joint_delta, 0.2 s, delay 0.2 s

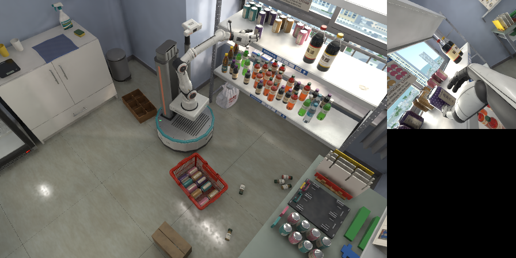R joints -65 -20 97 -69 42 131, 390 482 1144, 30 95 -14, 95 -30 -1, 50, tips 22 31 177, 34 102 178, 9 102 178, -14 57 93, -30 56 85. Torso joints 96. Base. Camera 971 -1351 2333, -32 50 -81, 84 54 1

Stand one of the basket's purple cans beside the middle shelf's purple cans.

R564502471734453269489t500510499i499495499m499495499r500501500l501500498 B500500500
